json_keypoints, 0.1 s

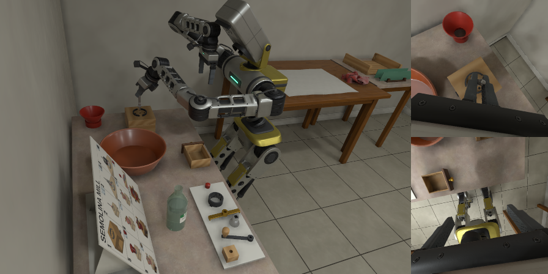R 219 -81 314, 0 0 -100, 0 -100 0, 110. L 504 -185 191, 37 -40 -84, -73 -68 0, 10. Base. Camera 751 1068 856, -37 -73 -57, -92 37 12
{"right": {"points": [219.5, -80.5, 434.0, 219.5, -15.5, 314.0, 219.5, -145.5, 314.0]}, "left": {"points": [459.2, -137.7, 292.0, 492.5, -195.6, 191.2, 514.6, -175.1, 191.3]}, "base": [0.0, 0.0, 0.000]}

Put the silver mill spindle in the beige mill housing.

{"right": {"points": [219.4, -80.2, 434.1, 219.5, -15.2, 314.1, 219.4, -145.2, 314.0]}, "left": {"points": [459.9, -140.2, 287.6, 496.7, -195.0, 186.9, 511.4, -181.4, 186.9]}, "base": [-0.1, 0.0, 0.000]}
